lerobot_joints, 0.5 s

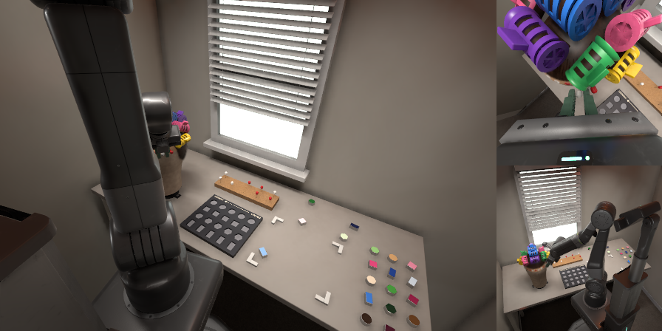R joints -38 6 122 0 24 0, 379 167 248, 37 29 -88, 61 -79 0, 15. Torso joints 433. Base. Camera -204 -260 672, 81 18 -56, 26 -96 6
{"j1.pos": -38.0, "j2.pos": 5.9, "j3.pos": 122.0, "j4.pos": -0.1, "j5.pos": 23.8, "j6.pos": 0.2, "grip.pos": 13, "t1.pos": 432.8, "forward.pos": 0.0, "left.pos": 0.0, "turn_left.pos": 0.0}

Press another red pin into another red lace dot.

{"j1.pos": -33.3, "j2.pos": 3.5, "j3.pos": 122.5, "j4.pos": -6.7, "j5.pos": 31.5, "j6.pos": -5.4, "grip.pos": 25, "t1.pos": 432.8, "forward.pos": 0.0, "left.pos": 0.0, "turn_left.pos": 0.0}
